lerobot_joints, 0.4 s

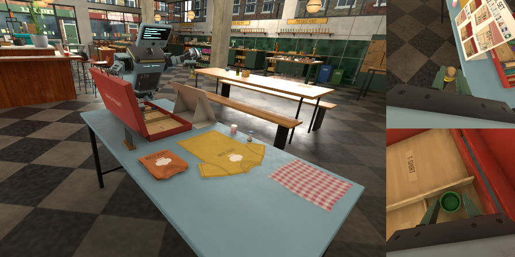R joints 109 42 -95 56 70 -41 32, 756 -421 29, 61 -7 -79, -11 -99 1, 53. L joints 151 65 -102 129 -101 65 -131, 514 238 290, 64 -22 -74, -33 -94 0, 25. Torso joints 358. Base. Camera 2024 -978 588, -70 58 -41, 63 78 4
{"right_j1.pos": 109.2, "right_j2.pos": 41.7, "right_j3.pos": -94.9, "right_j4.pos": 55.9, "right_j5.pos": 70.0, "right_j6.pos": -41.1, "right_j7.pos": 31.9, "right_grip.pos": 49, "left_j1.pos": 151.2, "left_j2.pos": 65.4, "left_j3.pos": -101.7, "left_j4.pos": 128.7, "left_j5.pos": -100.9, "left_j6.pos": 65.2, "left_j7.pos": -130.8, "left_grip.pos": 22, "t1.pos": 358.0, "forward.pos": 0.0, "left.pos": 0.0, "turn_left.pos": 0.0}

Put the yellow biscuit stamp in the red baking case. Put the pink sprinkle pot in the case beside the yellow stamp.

{"right_j1.pos": 112.1, "right_j2.pos": 45.7, "right_j3.pos": -94.4, "right_j4.pos": 63.5, "right_j5.pos": 68.0, "right_j6.pos": -45.4, "right_j7.pos": 34.9, "right_grip.pos": 49, "left_j1.pos": 151.2, "left_j2.pos": 65.4, "left_j3.pos": -101.7, "left_j4.pos": 128.8, "left_j5.pos": -100.9, "left_j6.pos": 65.2, "left_j7.pos": -130.8, "left_grip.pos": 10, "t1.pos": 358.1, "forward.pos": 0.0, "left.pos": -0.2, "turn_left.pos": 0.0}
